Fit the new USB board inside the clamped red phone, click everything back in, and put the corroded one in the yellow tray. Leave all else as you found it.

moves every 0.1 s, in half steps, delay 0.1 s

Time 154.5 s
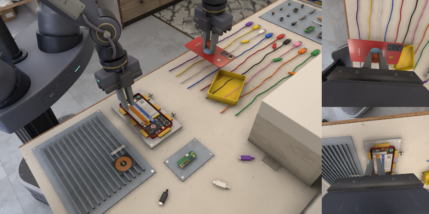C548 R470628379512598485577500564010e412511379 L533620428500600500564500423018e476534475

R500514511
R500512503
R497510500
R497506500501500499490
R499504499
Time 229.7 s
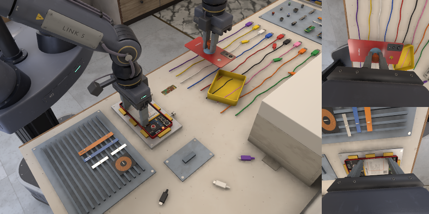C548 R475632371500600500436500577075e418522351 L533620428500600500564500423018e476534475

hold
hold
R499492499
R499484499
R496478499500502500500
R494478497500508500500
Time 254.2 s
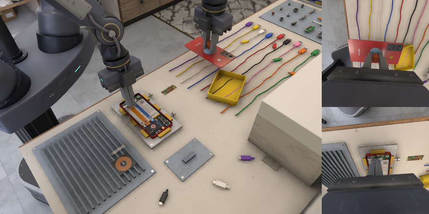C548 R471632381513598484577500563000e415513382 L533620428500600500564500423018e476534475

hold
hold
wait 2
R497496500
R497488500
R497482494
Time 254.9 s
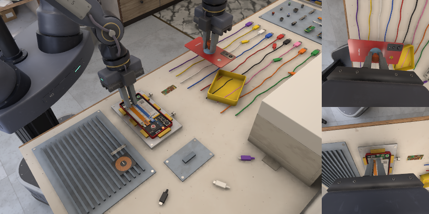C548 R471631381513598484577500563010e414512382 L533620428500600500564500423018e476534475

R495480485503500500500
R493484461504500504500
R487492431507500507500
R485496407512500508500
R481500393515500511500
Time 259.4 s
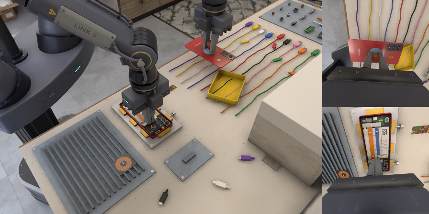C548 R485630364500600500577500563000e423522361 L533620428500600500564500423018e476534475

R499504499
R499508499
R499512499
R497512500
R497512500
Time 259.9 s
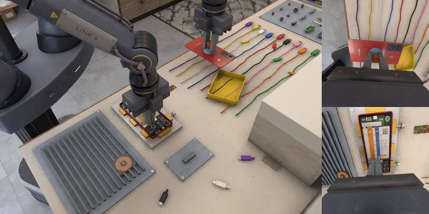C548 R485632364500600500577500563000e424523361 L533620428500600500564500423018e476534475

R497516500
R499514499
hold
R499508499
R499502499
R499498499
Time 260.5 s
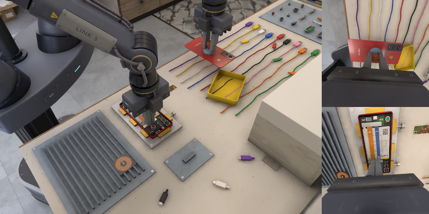C548 R485632364500600500577500563000e424524361 L533620428500600500564500423018e476535475

R499496499
hold
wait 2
R499496499499500499510
hold
R499496499500500500500
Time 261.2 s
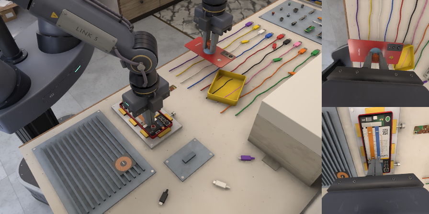C548 R485632364500600500577500564000e424523362 L533620428500600500564500423018e476534475

hold
hold
hold
hold
R497492500
R497484500
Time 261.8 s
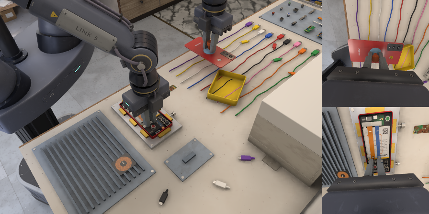C548 R485632364500600500577500564010e424523361 L533620428500600500564500423018e476534475

R494478495500500500504
R489480482
R477486457
R465494435
R455498416500500500504
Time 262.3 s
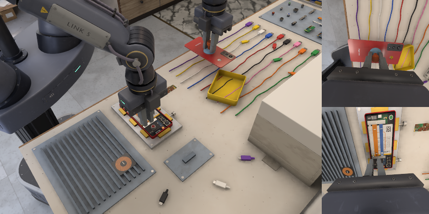C548 R483628359500600500577500564010e420521359 L533620428500600500564500423018e476534475

R451498406500500500497
R454498409
R459500424
R471504449
R485508472
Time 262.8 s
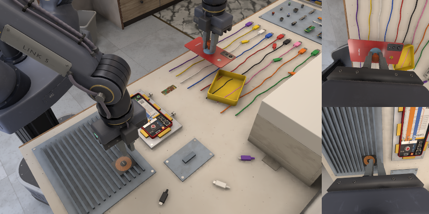C548 R471627337500600500577500564011e412518348 L533620428500600500564500423018e476534476

R494508489
R499506499
R499502501
hold
hold
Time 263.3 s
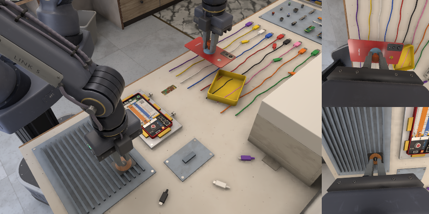C548 R469629333500600500577500564011e411519347 L533620428500600500564500423018e476534475

R499510501
R499522501
R497522500
R497512500
hold
R499500501
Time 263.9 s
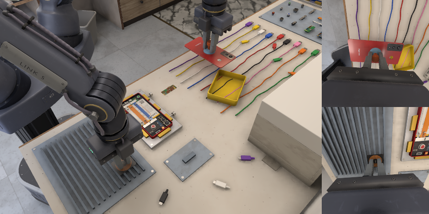C548 R469633333500600500577500564011e413521346 L533620428500600500564500423018e476534475

R499500501500500500489
hold
hold
hold
hold
hold
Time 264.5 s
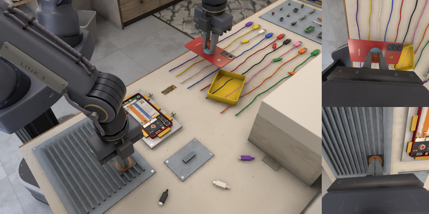C548 R469634334500600500577500564000e414521346 L533620428500600500564500423018e476534475

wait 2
R499494499
R497484500
R500472503501498499500
R500468506501492499500
R502476515500482500500
R504488528499470499500
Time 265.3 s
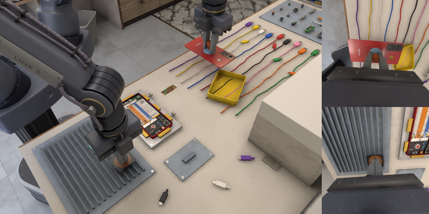C548 R469628334500600500575500567000e411518347 L533620428500600500564500423018e476534475

R508494545499452499500
R510496558500434500500
R512500573500418500500
R513500583500406500500
R514498586500402500500
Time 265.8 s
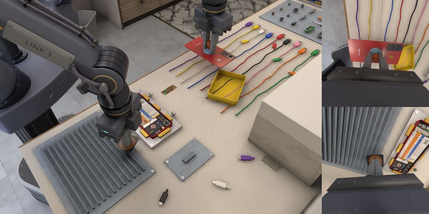C548 R472628347500600500534500594000e411518348 L533620428500600500564500423018e476534475

R514498586500404500500
R513500577500412500500
R511500565500424500500
R506500549500444500500
R504500534501462499500
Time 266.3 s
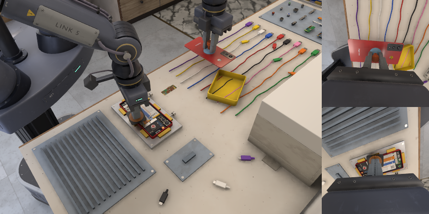C548 R476628368500600500453500588000e416521351 L533620428500600500564500423018e476534475

R502506518501478499500
R500512508500490500500
R500512503
R499508501500500500500
hold
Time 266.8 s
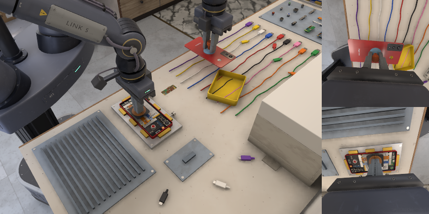C548 R477630373500600500437500577000e419523352 L533620428500600500564500423018e476534475

hold
hold
R499504499
R499510499
R499514499
R497516500
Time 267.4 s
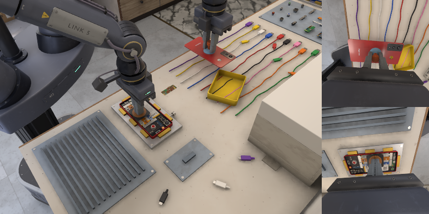C548 R477632373500600500437500577000e420523351 L533620428500600500564500423018e476534475

R497518500
R497522500
R497524500
R499526499
hold
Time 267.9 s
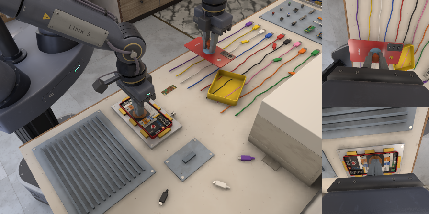C548 R477632373501600500437500577000e421524352 L532620428500600500564500423018e476535475

R499524499
R497514500
R497502500
R497498500
R497496500
hold
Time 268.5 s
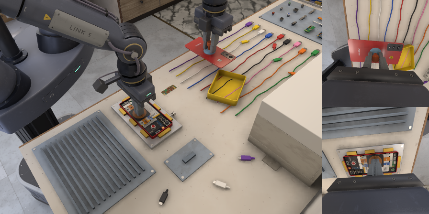C548 R477632373500600500437500577000e420524351 L533620428500600500564500423018e476535475

hold
hold
R499496499500500500511
hold
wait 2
R497498500
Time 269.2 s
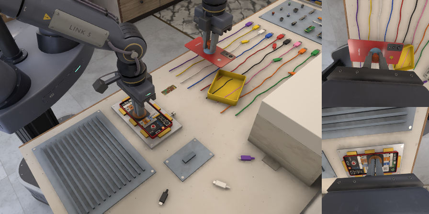C548 R477632373500600500437500577010e420523351 L533620428500600500564500423018e476534476

hold
R499498501
R497490500
R496476499500500500535 L496498499
R491448495 L491498492
R481426485 L481496480
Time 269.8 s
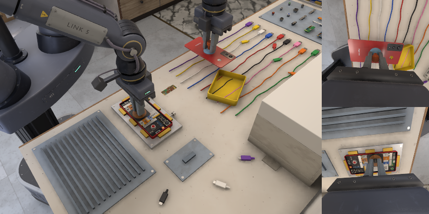C548 R477628373500600500437500577011e417521351 L532620428500600500564500423018e476534475

R459428468 L459496456
R436446452 L439496436
R420468440 L426498421
R415486436 L423498418
R414496434 L423498416
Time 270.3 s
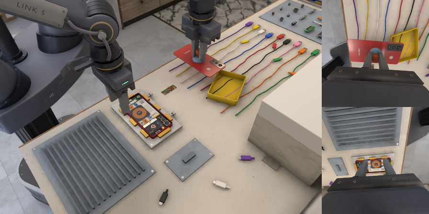C548 R462614361500600500437500577046e396511346 L519619413500600500564500423018e472530468

R415498436 L421498417
R418498438 L420500416
R425498445 L421500417
R449500461 L421500414499502501500
R472500480 L423498416
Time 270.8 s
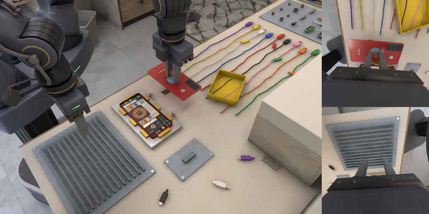C548 R443614347500600500437500578046e380508344 L500620393500600500564500423018e469528457

R488500492 L426502421
R496498499 L432506429
L453524451
L473540473
L490534491
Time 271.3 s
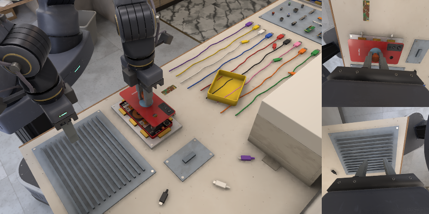C548 R439614344500600500437500578046e377507344 L482622373500600500563500422018e465530442

L496518499
hold
hold
hold
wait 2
R499498504
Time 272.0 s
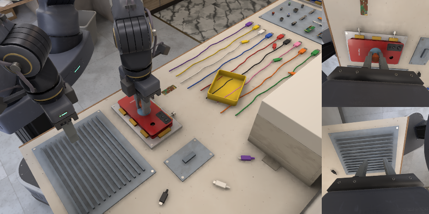C548 R439614344500600500437500577046e377507344 L481627372500600500563500422018e466532440

hold
hold
hold
L499504501
L499508501
L499510501
